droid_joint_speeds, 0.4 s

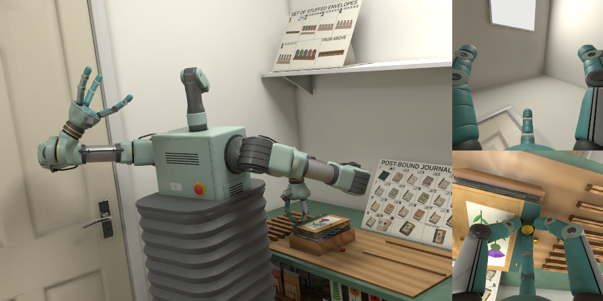R joints 62 32 -74 120 -156 126 159, 401 -113 115, 3 1 -100, 51 86 3, 22, tips 0 -19 147, 17 9 147, -16 9 146. L joints 82 142 83 106 -82 86 -95, -263 79 720, 53 -39 75, 43 -64 -64, 142, tips 0 82 147, 71 -41 147, -71 -41 147. Torso joints 443. Base. Camera -1237 -1199 756, 74 64 -17, 64 -76 -11

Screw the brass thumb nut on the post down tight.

[0.27, 0.07, -0.33, -0.02, 0.43, -0.47, -1.57, 0.84, 0.000, 0.000, 0.000, 0.000, 0.000, 0.000, -0.002, 0.002, 0.002, 0.00, 0.00, 0.00, 0.00, 0.00, 0.00, 0.00, 0.00, 0.000, 0.000, 0.000, 0.000, 0.000, 0.000, 0.000, 0.000, 0.000, 0.000, 0.000, 0.000, 0.000]
